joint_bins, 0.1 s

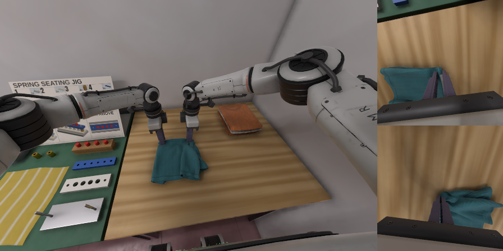R joints 99 7 -126 65 -60 63 136, 538 -59 785, -5 5 -100, -100 -1 5, 4. L joints 87 14 -103 64 97 -76 -40, 542 72 785, -5 -5 -100, 100 1 -5, 15. Torso joints 312. Base. Head -7 46. Camera 150 -10 1282, 69 -8 -72, -12 -99 0

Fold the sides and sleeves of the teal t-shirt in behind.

127 127 128 124 129 129 126 48 128 126 128 124 128 127 126 60 128 128 128 128 128 128
